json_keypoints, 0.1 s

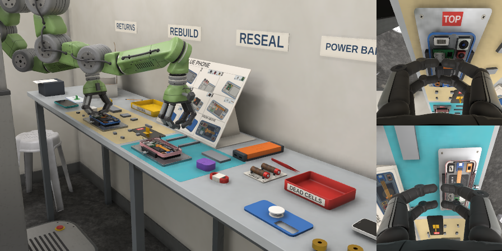R 347 -602 87, 0 0 -100, -100 1 0, 5, tips 18 -11 131, 18 11 131, -18 11 130, -18 -11 131. L 275 -119 34, -1 -24 -97, 100 -3 0, 3, tips 19 11 130, 18 -8 129, -18 -9 129, -18 8 129. Base. Camera -395 -1695 485, 56 78 -28, 81 -58 0
{"right": {"points": [347.4, -602.2, 206.9, 359.8, -601.9, 86.9, 334.7, -601.6, 86.9], "thumb": [18.4, -10.5, 130.8], "index": [18.4, 10.7, 130.6], "middle": [-18.4, 10.5, 130.4], "ring": [-18.4, -10.8, 130.6]}, "left": {"points": [275.8, -90.5, 150.2, 286.8, -119.3, 33.6, 263.6, -118.6, 33.6], "thumb": [18.7, 11.0, 129.7], "index": [18.4, -8.2, 129.4], "middle": [-18.4, -8.6, 129.3], "ring": [-18.4, 8.3, 129.3]}, "base": [0.0, 0.0, 0.000]}

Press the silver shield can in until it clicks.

{"right": {"points": [347.4, -602.2, 206.9, 359.8, -602.0, 86.9, 334.7, -601.7, 86.9], "thumb": [18.4, -10.4, 130.5], "index": [18.4, 10.9, 130.7], "middle": [-18.4, 10.6, 130.3], "ring": [-18.4, -10.9, 130.5]}, "left": {"points": [275.9, -90.9, 143.5, 287.1, -119.8, 27.0, 263.5, -119.1, 26.9], "thumb": [18.7, 9.8, 131.0], "index": [18.4, -10.0, 130.8], "middle": [-18.4, -10.4, 130.9], "ring": [-18.4, 10.1, 131.0]}, "base": [0.0, -0.1, 0.000]}
